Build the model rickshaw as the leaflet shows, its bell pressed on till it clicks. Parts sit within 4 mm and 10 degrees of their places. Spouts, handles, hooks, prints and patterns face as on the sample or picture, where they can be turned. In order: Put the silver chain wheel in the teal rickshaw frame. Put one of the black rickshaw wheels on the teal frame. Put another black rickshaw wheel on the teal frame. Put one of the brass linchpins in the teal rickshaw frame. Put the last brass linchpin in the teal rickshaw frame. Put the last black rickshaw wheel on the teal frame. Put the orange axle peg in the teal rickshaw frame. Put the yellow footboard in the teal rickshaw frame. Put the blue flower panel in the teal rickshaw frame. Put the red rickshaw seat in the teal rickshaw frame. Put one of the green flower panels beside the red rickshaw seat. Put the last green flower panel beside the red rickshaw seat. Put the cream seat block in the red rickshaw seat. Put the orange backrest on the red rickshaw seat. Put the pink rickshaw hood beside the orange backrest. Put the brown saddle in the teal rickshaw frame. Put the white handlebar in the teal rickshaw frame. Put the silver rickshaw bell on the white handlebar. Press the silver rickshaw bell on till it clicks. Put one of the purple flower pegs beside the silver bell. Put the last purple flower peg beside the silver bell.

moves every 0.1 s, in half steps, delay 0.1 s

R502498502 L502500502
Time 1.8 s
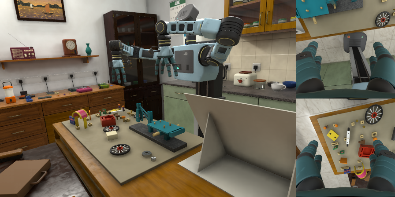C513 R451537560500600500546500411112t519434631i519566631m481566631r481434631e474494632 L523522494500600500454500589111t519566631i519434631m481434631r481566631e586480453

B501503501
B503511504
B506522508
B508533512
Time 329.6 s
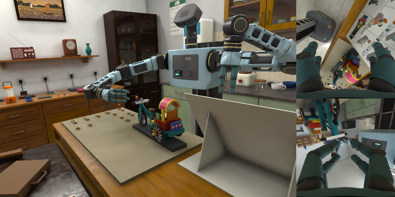C513 R467553506595514473529491595024t518480631i519520631m481521631r481480631e458525577 L575532429492600504462500407111t519566631i519434631m481434631r481566631e647512441

R463526634522518540500
R463526634522520540500
R463526634522520540500
R463526634522522538500
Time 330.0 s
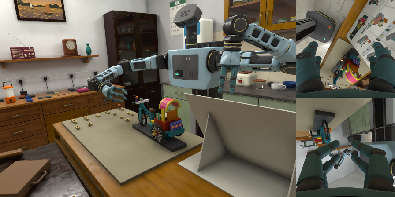C513 R460558527586538466542487590024t518480631i519520631m481521631r481480631e459518600 L575532429492600504462500407111t519566631i519434631m481434631r481566631e647512441

R463526634522522538500
R465528633522524538500
R465528631522524538500
R465528631522524538500
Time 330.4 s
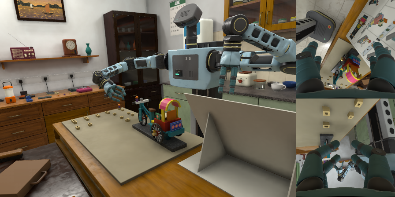C513 R454563548570559461556487582024t518480631i519520631m481521631r481480631e467514619 L575532429492600504462500407111t519566631i519434631m481434631r481566631e647512441

R465526631520526539500
R464526629518526537500
R468526625517524535500
R471528612516522531500e569500552
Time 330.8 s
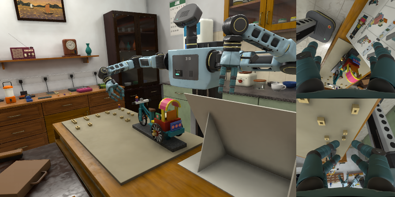C513 R447568569550576459570492571024t518480631i519520631m481521631r481480631e479513634 L575532429492600504462500407111t519566631i519434631m481434631r481566631e647512441

R478530594514520528500e561502541
R486536564511516522500e544504528
R495538536507510515500
R501530516
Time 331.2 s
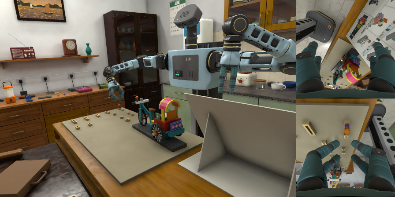C513 R443574583534585460578499563024t518480631i519520631m481521631r481480631e490513642 L575532429492600503462500407111t519566631i519434631m481434631r481566631e646512441

hold
hold
hold
hold
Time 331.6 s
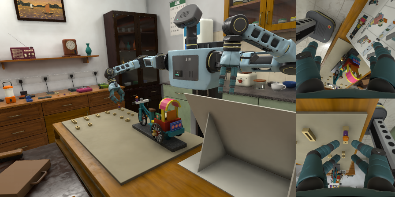C513 R443577584531586461579500562024t518480631i519520631m481521631r481480631e491513642 L575532429492600503462500407111t519566631i519434631m481434631r481566631e646512441

hold
hold
R502498498
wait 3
R505512497
R509526494500502502500
R511536492
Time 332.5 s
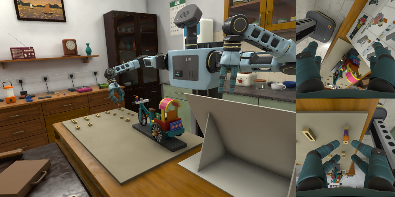C513 R443577584531586461579500562024t518480631i519520631m481521631r481480631e491513642 L575532429492600503462500407111t519566631i519434631m481434631r481566631e646512441

R509536492
R507530495
R505524497
hold
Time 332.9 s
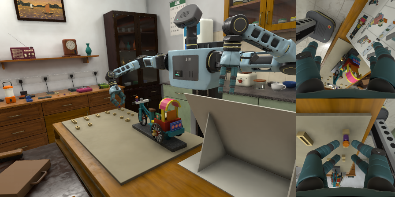C513 R444583582531587461579500561024t518480631i519520631m481521631r481480631e490513642 L575532429492600503462500407111t519566631i519434631m481434631r481566631e646512441

R504506499
hold
Rt500506500i500494500m500496500r500505500
hold
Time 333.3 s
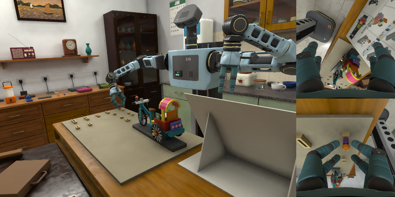C513 R445584582530587461579500561024t518480631i519520631m481521631r481480631e490513642 L575532429492600503462500407111t519566631i519434631m481434631r481566631e646512441

Rt500506499m500496500
Rt500506499i500494499m500496500r500505500
Rt500506500i500494500m500496500r500505500
Rt500502500i500497500m500496500
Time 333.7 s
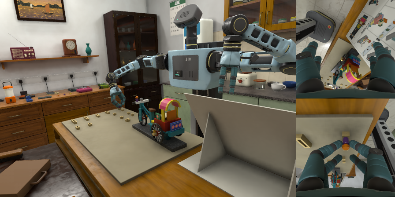C513 R445584582530587461579500561011t518487631i519514631m481516631r481485631e490513642 L575532429492600503462500407111t519566631i519434631m481434631r481566631e646512441

Rt500499500i500500499m500496500r500505500
Ri500500499m500496500r500505500
Rm500496500
Rm500496500r500505500
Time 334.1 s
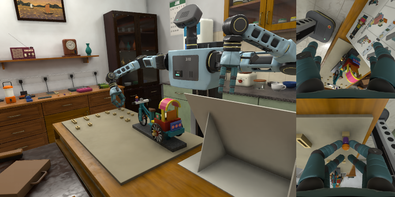C513 R445584582530587461579500561011t518487631i519514631m481512631r481490631e490513642 L575532429492600503462500407111t519566631i519434631m481434631r481566631e646512441

Rm500496500r500504500
Rm500496500
Rt500501500r500501500
Rt500505498i500493497m500495497r500506497
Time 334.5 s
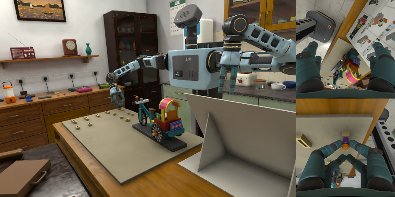C513 R445584582530587461579500561011t518487631i519514631m481508631r481494631e490513642 L575532429492600503462500407111t519566631i519434631m481434631r481566631e646512441

Rt500508496i500488495m500490494r500511494
Rt500508497i500487495m500489494r500513494
Rt500507497m500489495r500512494
Ri500487495m500489495
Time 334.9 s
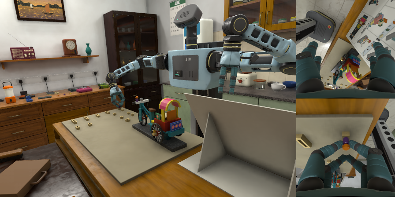C513 R445584582530587461579500561007t518489630i519512630m481507630r481495630e490513642 L575532429492600503462500407111t519566631i519434631m481434631r481566631e646512441

Rt500507497r500512494
Rt500508497
Rm500488494
Ri500487494r500513493
Ri500486494
R504488499m500487494
R505470495500498500500
